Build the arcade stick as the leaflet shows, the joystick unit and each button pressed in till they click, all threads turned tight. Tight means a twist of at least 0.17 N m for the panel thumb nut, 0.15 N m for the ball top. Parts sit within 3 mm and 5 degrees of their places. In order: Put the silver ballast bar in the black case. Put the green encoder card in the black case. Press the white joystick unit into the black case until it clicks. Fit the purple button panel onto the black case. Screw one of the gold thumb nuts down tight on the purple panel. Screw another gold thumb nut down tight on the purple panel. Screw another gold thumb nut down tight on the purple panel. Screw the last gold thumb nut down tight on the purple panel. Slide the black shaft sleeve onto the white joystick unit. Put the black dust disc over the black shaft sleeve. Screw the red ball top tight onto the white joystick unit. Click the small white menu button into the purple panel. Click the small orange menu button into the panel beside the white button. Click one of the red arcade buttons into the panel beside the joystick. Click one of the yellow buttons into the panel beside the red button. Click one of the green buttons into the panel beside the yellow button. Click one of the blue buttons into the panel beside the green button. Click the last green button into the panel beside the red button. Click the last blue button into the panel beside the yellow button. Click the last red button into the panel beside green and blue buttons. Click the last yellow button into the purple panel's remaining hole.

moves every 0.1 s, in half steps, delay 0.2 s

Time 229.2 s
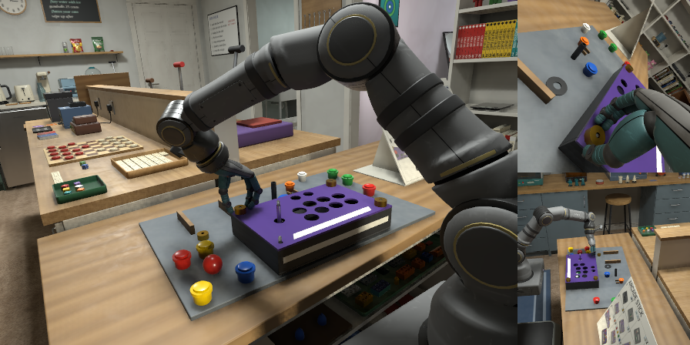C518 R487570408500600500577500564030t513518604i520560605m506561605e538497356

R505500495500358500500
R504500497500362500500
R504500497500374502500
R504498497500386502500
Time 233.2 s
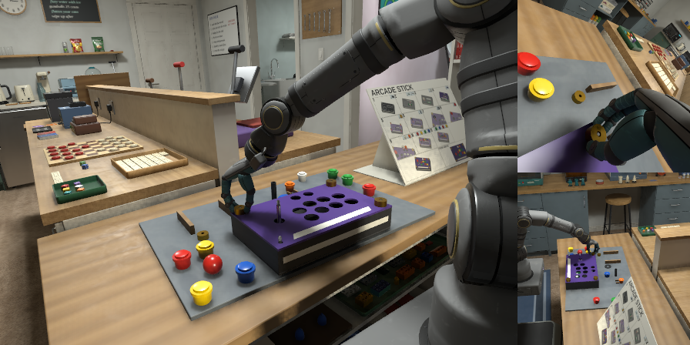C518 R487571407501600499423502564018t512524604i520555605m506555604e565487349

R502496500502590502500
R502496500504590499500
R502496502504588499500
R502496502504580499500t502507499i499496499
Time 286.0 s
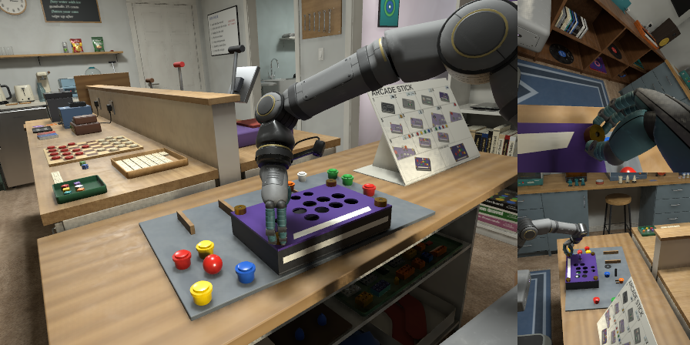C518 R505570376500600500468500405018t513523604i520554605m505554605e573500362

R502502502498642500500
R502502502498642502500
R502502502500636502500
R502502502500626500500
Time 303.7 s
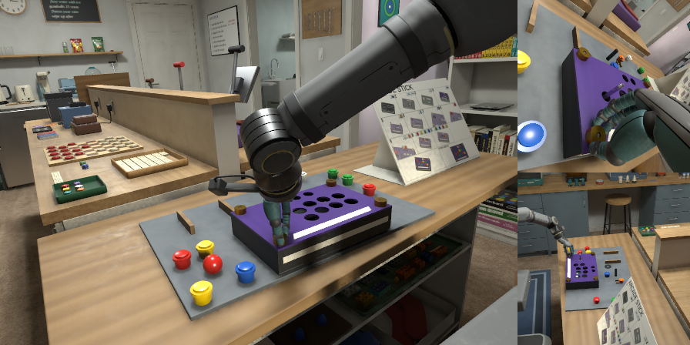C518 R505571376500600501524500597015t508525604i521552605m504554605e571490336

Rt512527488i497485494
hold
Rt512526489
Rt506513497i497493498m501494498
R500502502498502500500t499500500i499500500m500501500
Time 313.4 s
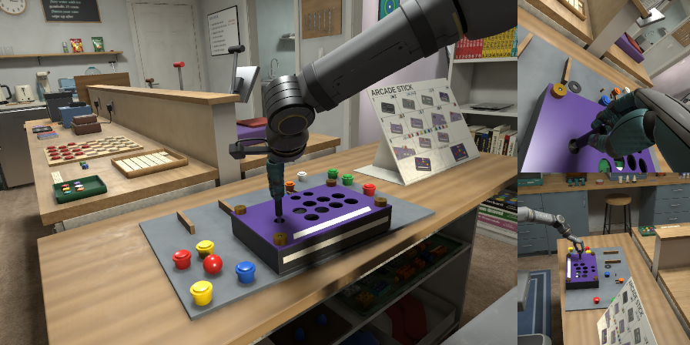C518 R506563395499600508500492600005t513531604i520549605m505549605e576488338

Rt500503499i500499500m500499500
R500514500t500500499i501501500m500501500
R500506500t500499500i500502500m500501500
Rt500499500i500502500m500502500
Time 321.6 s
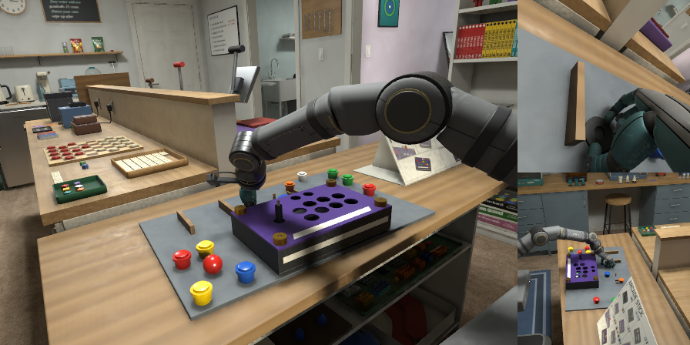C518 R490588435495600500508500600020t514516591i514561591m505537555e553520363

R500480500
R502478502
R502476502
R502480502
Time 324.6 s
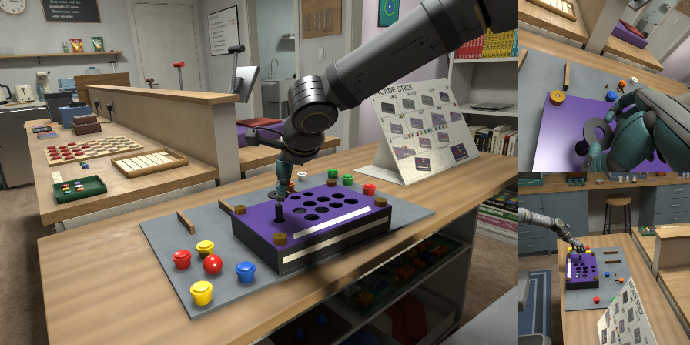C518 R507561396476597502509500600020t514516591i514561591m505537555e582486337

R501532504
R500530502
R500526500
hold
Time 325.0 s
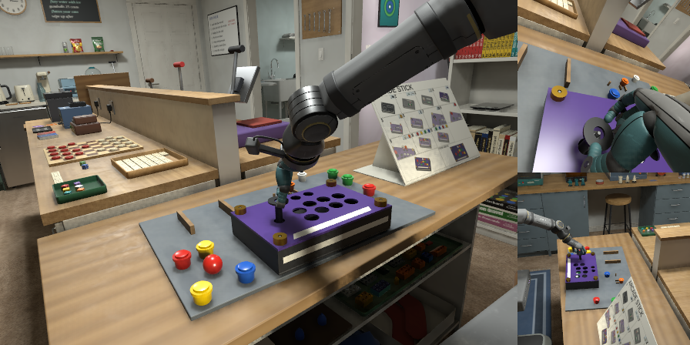C518 R507566396476597502509500600020t514516591i514561591m505537555e580486338

R502510502
hold
hold
hold
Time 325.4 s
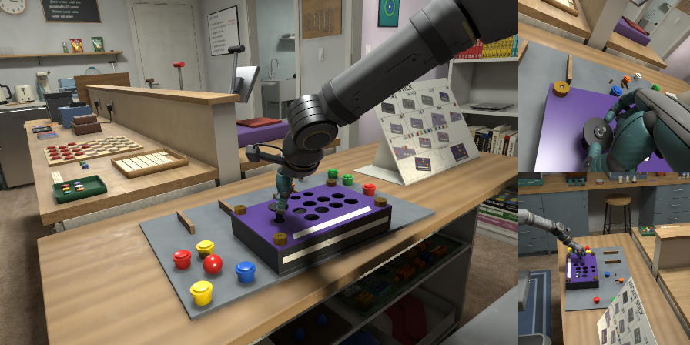C518 R507568396476597502508500600020t514516591i514561591m505537555e580487338

hold
R500518500
R500532500
R500540500
R500538502t500502499i500496499m500500499
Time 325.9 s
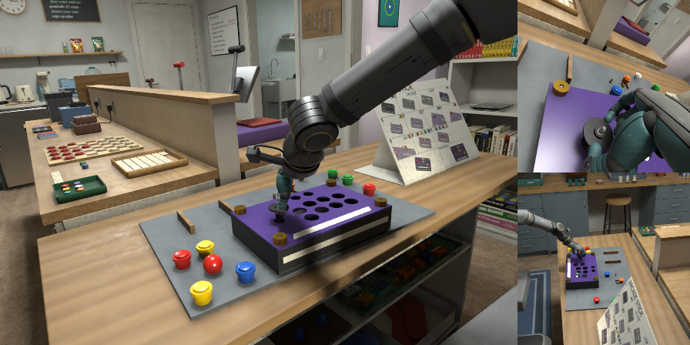C518 R507569396476597502509500600020t514516591i514561591m505537555e579487338

Rt500501500i500499500
Rt500499500i500501500m500500501
Rt500498500m500500501
Rt500497500i500503500
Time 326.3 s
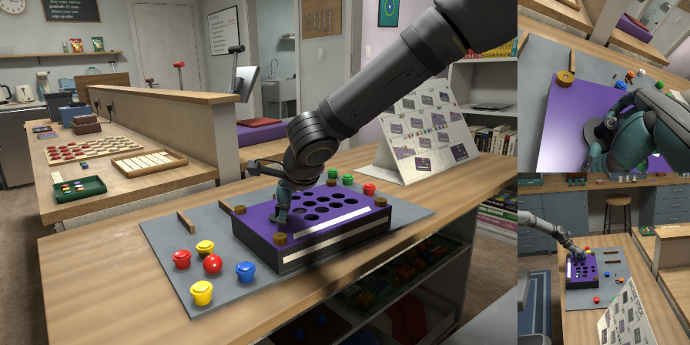C518 R506574396476597502509500600020t514516591i514561592m506537555e577488339

Rt499494500i499507500m500500503
Rm500500505
Rt499497500
Rm500500504
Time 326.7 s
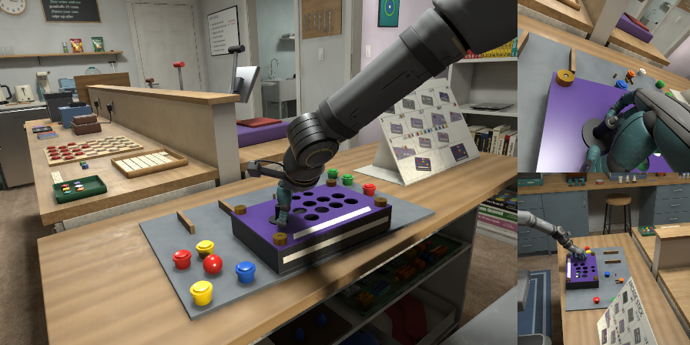C518 R507574396476597502509500600027t513512591i514565592m505537557e577488339

hold
hold
Rm500500501
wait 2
R502480500
R502458500
R502444500
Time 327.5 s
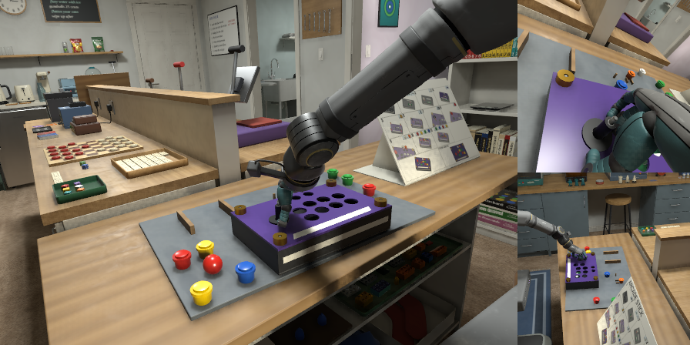C518 R507574396476597502508500600030t512510591i513568592m505537562e577488339

R500446502
R500464502
hold
hold
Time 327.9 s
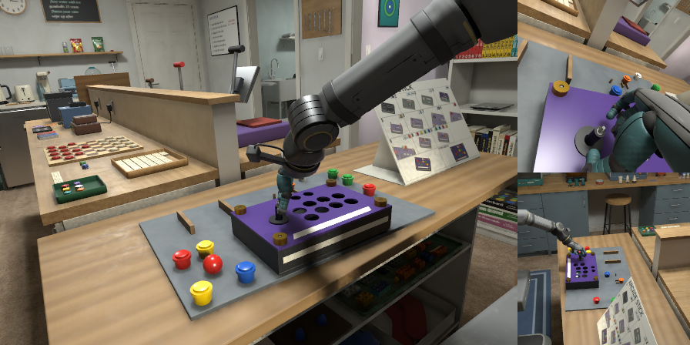C518 R507567396476597502508500600030t513510591i513568592m505537562e580486338

hold
hold
hold
Rt501499503i500503504m500500504
Rt502493510i501509511m499503519
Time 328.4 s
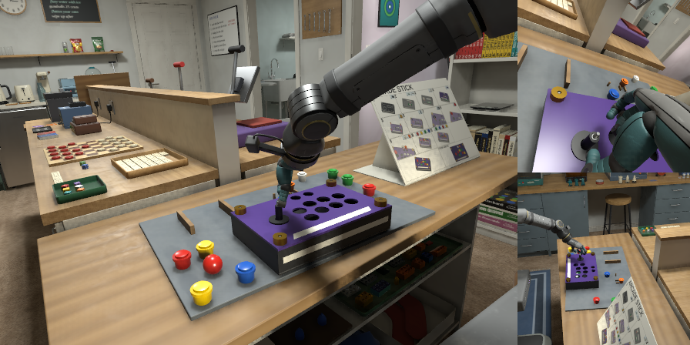C518 R507564396476597502509500600030t513510591i513568592m505537562e581486337

Rt501486512i504516512m498522536
Rt499482509i504516508m499544538
Rt500486503i505508503m500548524
Rt499493500i504502501m502535508
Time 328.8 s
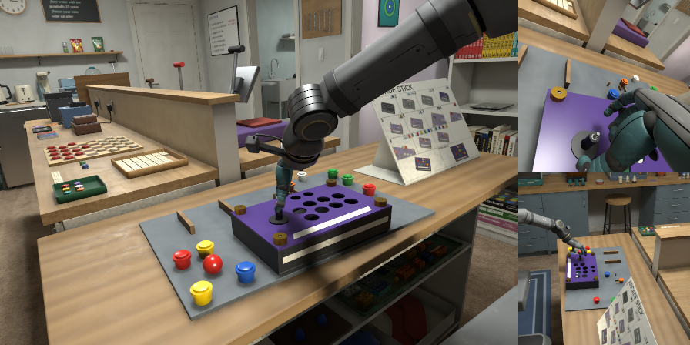C518 R507564396476597502509500600060t514497603i516585604m503554598e581486337

Rt500497500i503501500m502517500
hold
hold
R491502491502478498500t500507501i500497501m500498500
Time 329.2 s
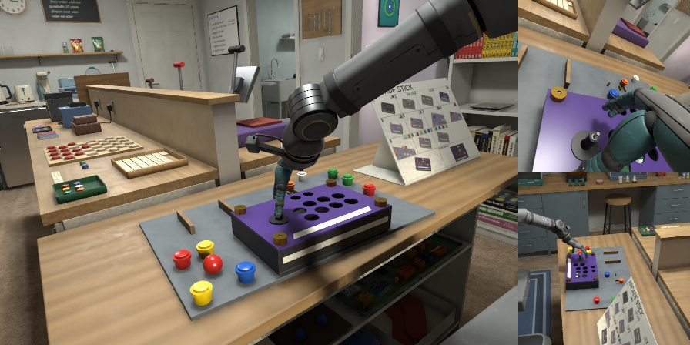C518 R507564396476597502508500600081t513489603i520589605m505589606e581486337

R481502481503456495500t500512501i500492501m500492500
R471502470503434493500t500515501i500488501m500488500
R466502465503424491500t499513500i500489500m500489500
R464500463505420491500t499510500i500490500m500488500
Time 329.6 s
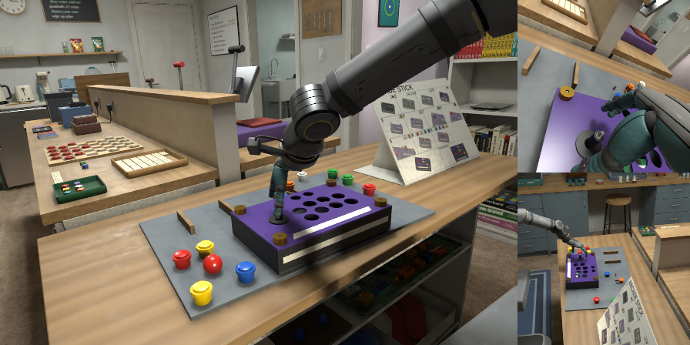C518 R504564394478598499491499600069t513500605i520580606m506582605e582486337

R460500464505418491500i500491500m500489500
R456500466505416493500t500506500i500499500m500498500
R452500467507416493500t501509499i500498499m500498499
R449500469507416493500t500501500i500498500m500498500
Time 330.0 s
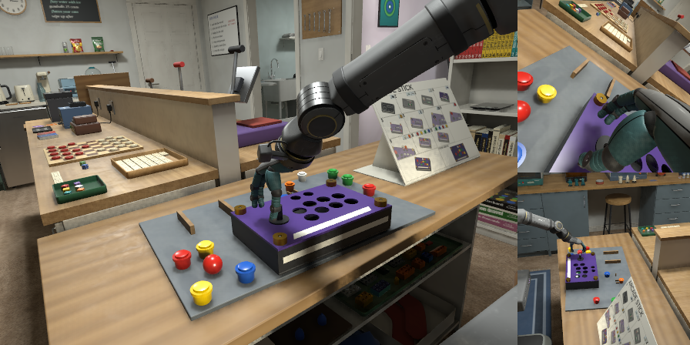C518 R498564387486599492449499586047t512510605i520570606m506570605e584485338

R445500470509416495500t500501500i500498500m500496500
R439500473509416495500t500496500i500498500m500498500
R436502476510414496500t500497500m500499500
R434504478510414496500
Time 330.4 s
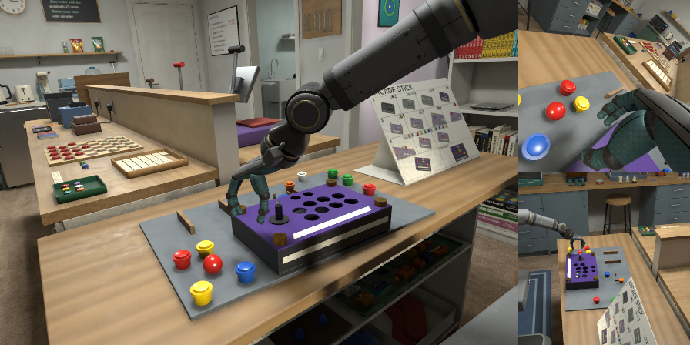C518 R490564383493599492417499555043t513513604i520569606m506568605e582487344

R436510480510414496500
R440522481510416498500
R449536484508418499500
R464550489508428501500
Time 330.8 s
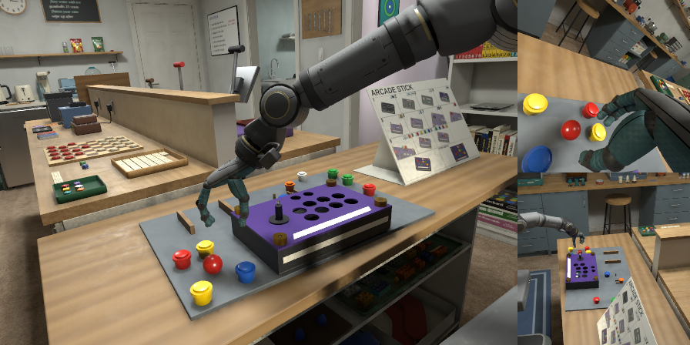C518 R480565379499600496401500512045t513511604i520568605m506568605e577494356

R477556493506440501500
R490544498504462501500
R496526501502480502500
hold
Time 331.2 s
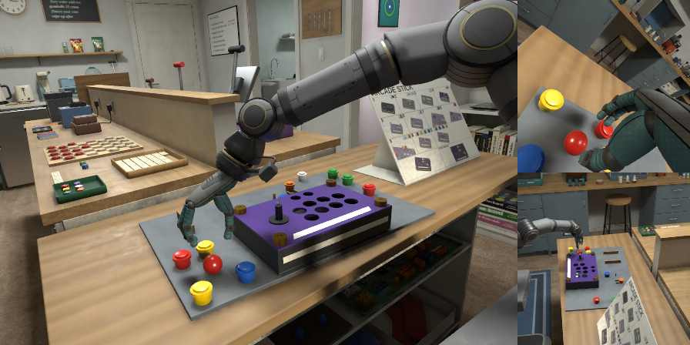C518 R475572377500600500403500477045t513511604i520568605m506568605e572504367

hold
hold
R502502500
R502514500
R504536499
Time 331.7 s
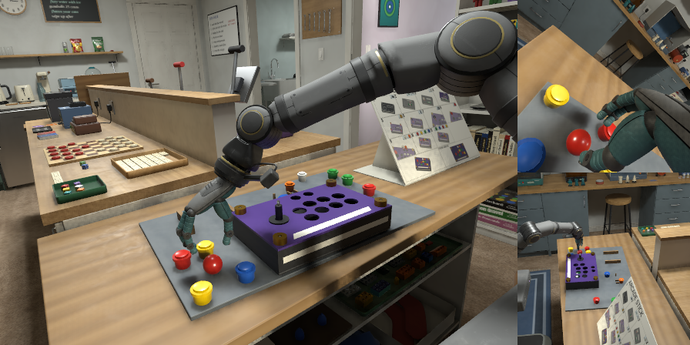C518 R475574377500600500404500474045t513511604i520568605m506568605e572505368

R504554499t500506500i500494500m500494500
R502558500t500511500i500489500m500489500
R502546500t500504500i500498500m500499500
R502528500i500499500m500499500
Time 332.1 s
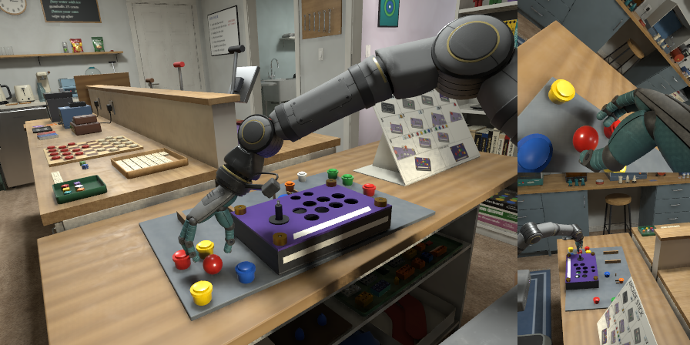C518 R475579377500600500404500474040t513513604i520565605m506565605e571506369

R502514500t500499500i500496500m500496500
Rt500503500i500496500m500496500
Rt501508499i500495499m500495499
Rt500501500i500499500m500499500
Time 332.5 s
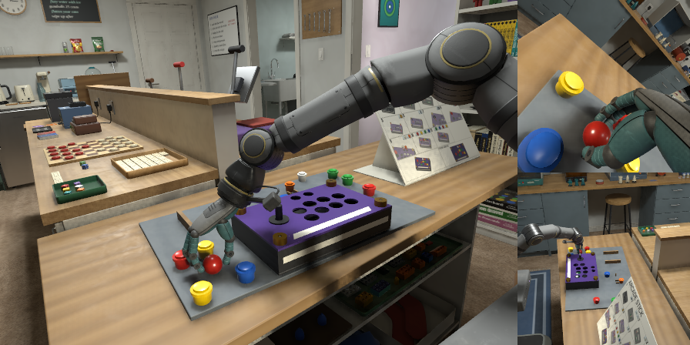C518 R475583377500600500404500474030t513516604i520559606m506560606e570508370

Rt500504499i500497499m500497499
Rt500508498i499495499m500495498
R502498502t501511498i499494499m500494498
R503472504500492500500
R509440507500482500500e519492505
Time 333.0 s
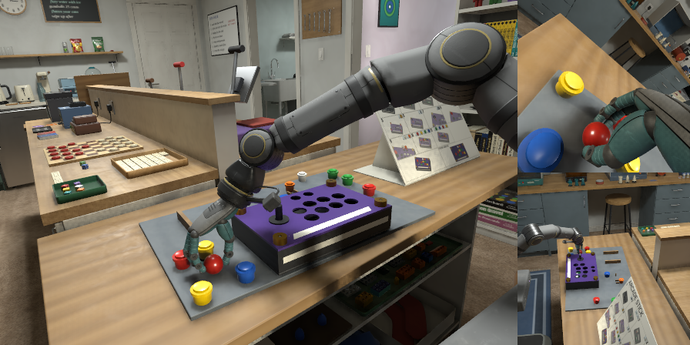C518 R475583377500600500404500474028t512518604i520558605m506559605e570508370

R531414519500460500500
R558404534500440500500
R580408548500424500500
R594414556500416500500
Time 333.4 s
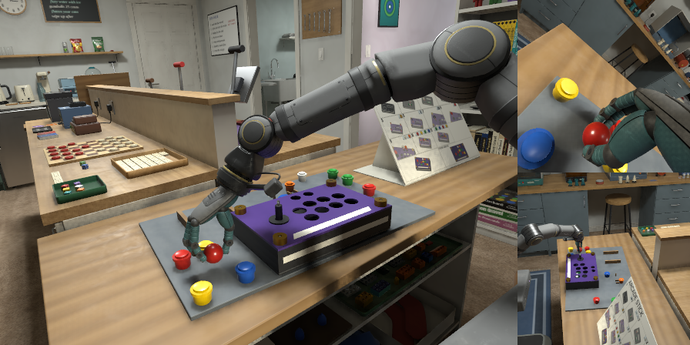C518 R477574378500600500407500462028t513518604i520558605m506559605e574507372

R598420560498412500500
R601424561498412498500
R598432560498414498500
R591446555500418498500
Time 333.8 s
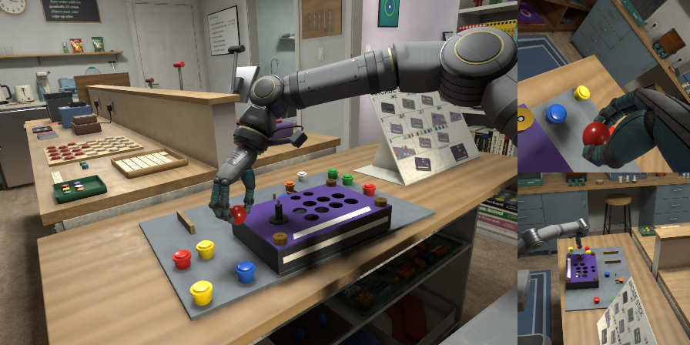C518 R491560387499600501432500426028t513518604i520558605m506559605e578511377

R571478542500432498500
R549510527500450498500
R526522514500470498500
hold
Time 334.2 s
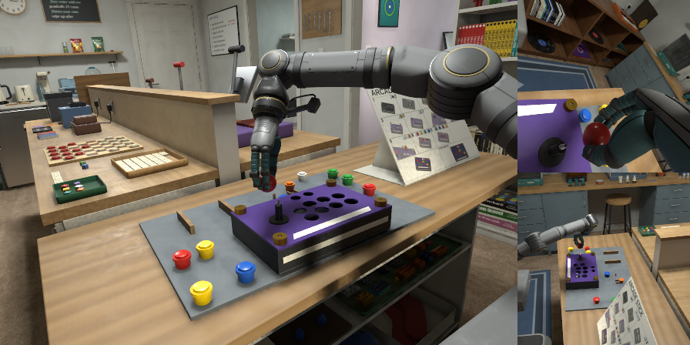C518 R504552395499600500468500405028t513518604i520558605m506559605e574516379

hold
hold
hold
hold
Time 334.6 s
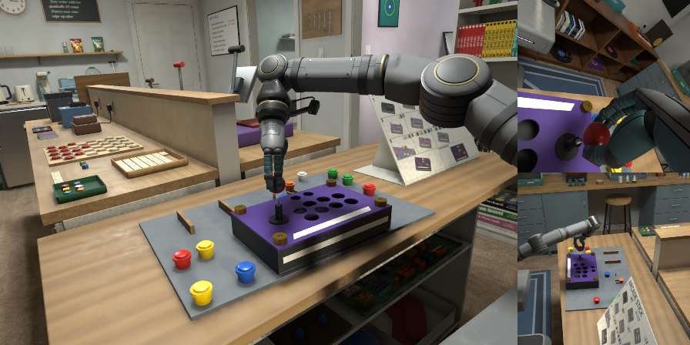C518 R506555396500600500477500403028t513518604i520558605m506559605e573518379

hold
R502502498
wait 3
R504514499
R506526497
R506532499
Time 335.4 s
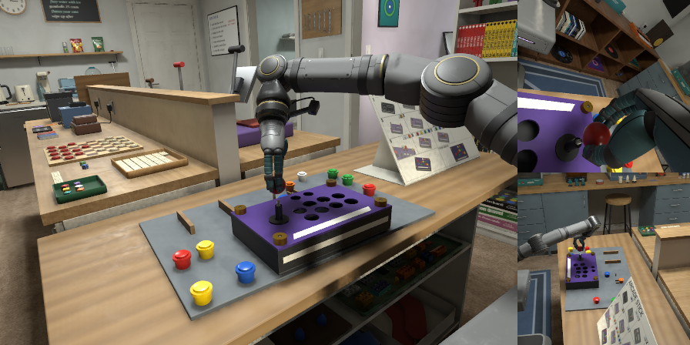C518 R506555396500600500477500403028t513518604i520558605m506559605e574517379

R504530499
R502522500
hold
hold
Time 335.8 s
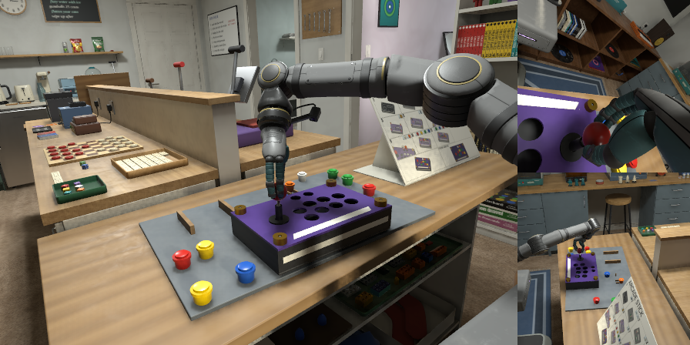C518 R507559396500600500477500403028t513518604i520558605m506559605e575518380

hold
hold
R502504500
R502508500498504500500
R502508500498524500500
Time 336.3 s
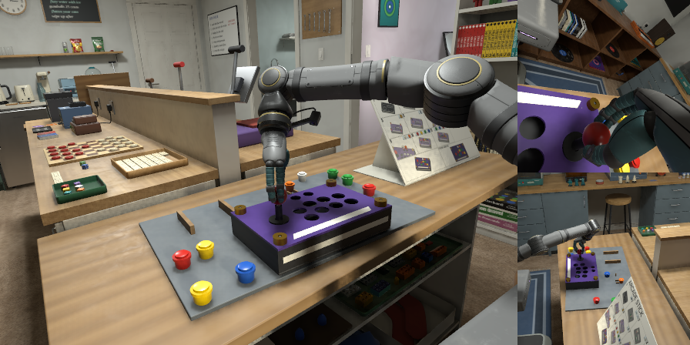C518 R507560396500600500477500403028t513518604i520558605m506559605e575518380

R502506500498548500500
R502506500500570500500
R502504500500582500500
R502504500500588500500
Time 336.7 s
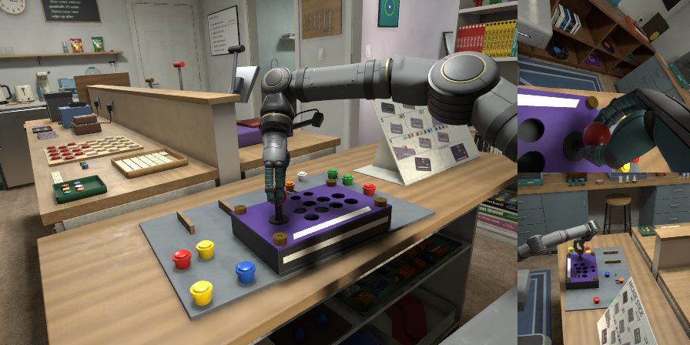C518 R507560396500600500464500407028t512518604i520557605m506558605e581514380

R502504502500590500500
R502506502500590500500
R502506502498590500500
R502506502498590500500
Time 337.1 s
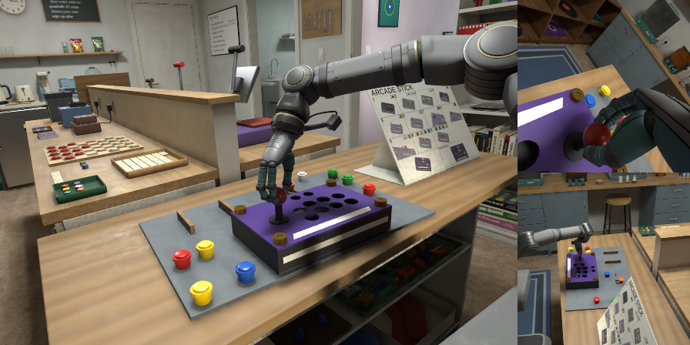C518 R506560396500600500426500433028t512518604i520557605m506559605e592504375

R504506501498590500500
R504506501500588500500
R504506501500584500500
R504504501500580500500
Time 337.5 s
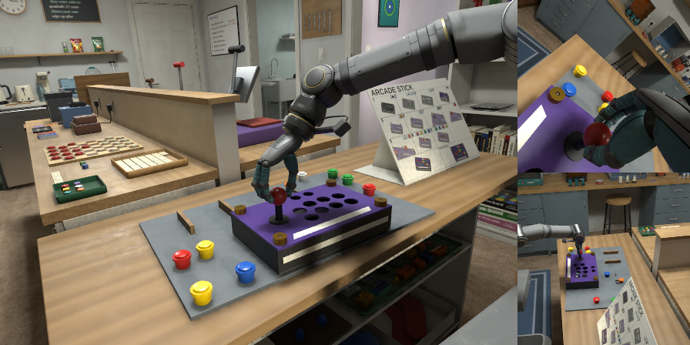C518 R506560396500600499403500475028t511518604i520558605m506559605e596494364

R504506501500578500500
R504506501500574500500
R502506500500572500500
R502506500500570498500
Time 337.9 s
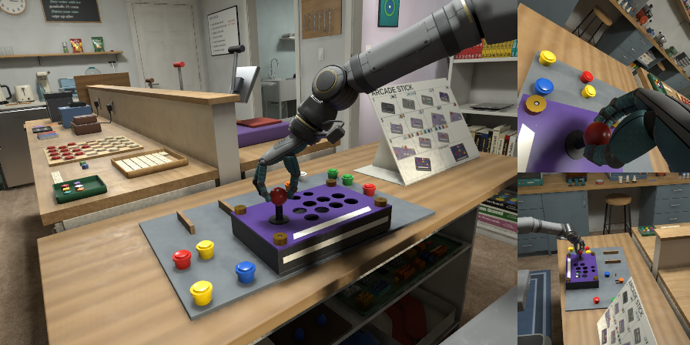C518 R507560396500600500402500518028t512519604i520558605m506560605e593488352

R502506500500570498500
R502506500500570500500t503509498i499494498
R502504500500566500500t502507499i500495499m499495499
R502504500500550500500t501502500i500498500m500498500
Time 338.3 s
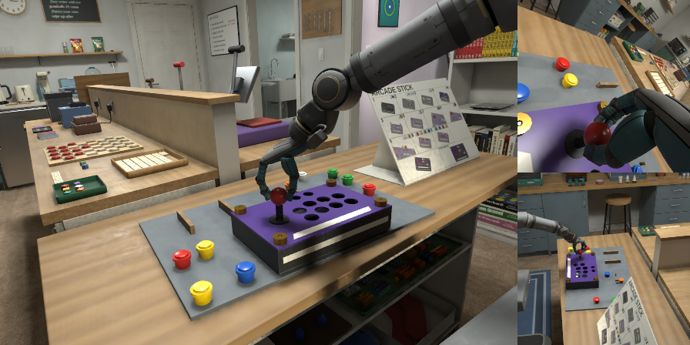C518 R506560396500600499415501553028t512519604i520558605m506560605e590485343

R502502502502532500500t499499500i500501500m500501500
Rt499499500m500501500
Rt499498500i499502500m500502500
Rt500497500i500502500m500502500
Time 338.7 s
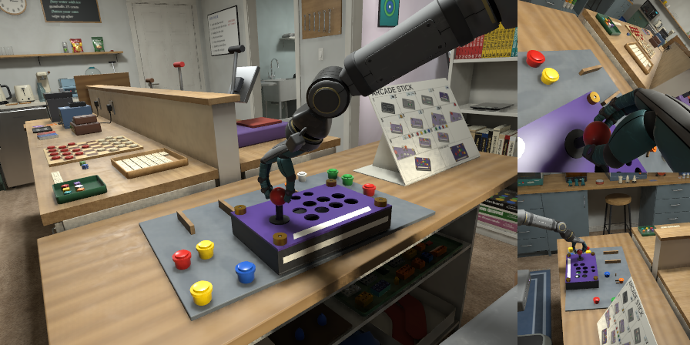C518 R507560396500600500432500573030t512518604i520559605m506561605e588485340

Rt500496500i500504500m500503500
Rt500498500i500503500
R500502500
hold
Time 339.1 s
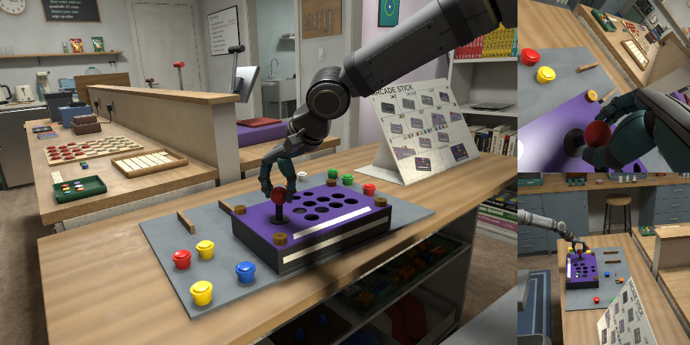C518 R507560396500600500433500574036t512515604i520563605m506564605e588485340

hold
R498492502500488500500
R498484502500474500500t501503500i500498500m500497500
R499484504498456500500t501505500
R498492502498442500500t501502500
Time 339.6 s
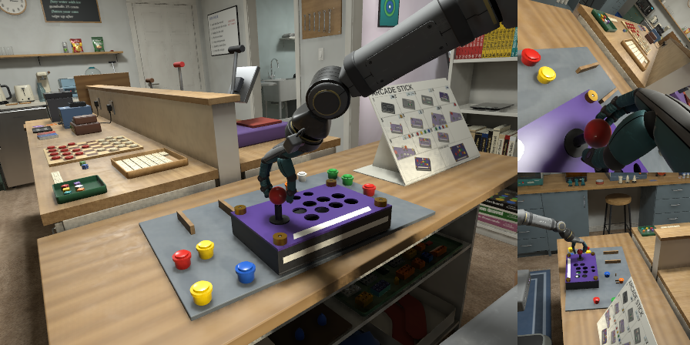C518 R507560396500600500433500574037t512514604i520564605m506564605e588485340

R499498504500430500500t501504499i500497499m500498499
R500500502500422502500t500499500i500499500m499500500e521512547
R500500502500414502500
R500500502500410502500i500501500
